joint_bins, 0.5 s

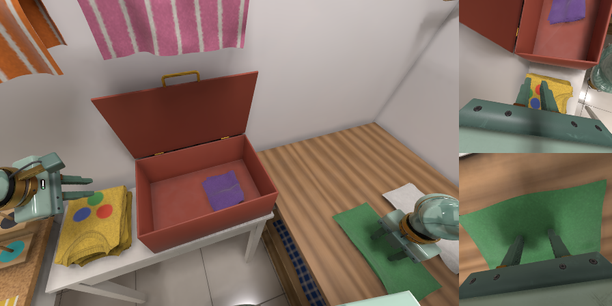R joints 42 93 -87 115 77 -50 126, 242 -476 46, -1 -1 -100, -98 -19 1, 50. L joints 98 82 -105 133 79 -58 -10, 432 285 246, 48 -27 -84, -88 -16 -45, 20. Torso joints 327. Base. Head -9 49. Camera 147 -12 640, 65 -10 -75, -15 -99 0

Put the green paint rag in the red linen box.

127 127 127 126 126 131 127 108 128 128 128 128 128 128 128 46 128 128 128 128 128 128
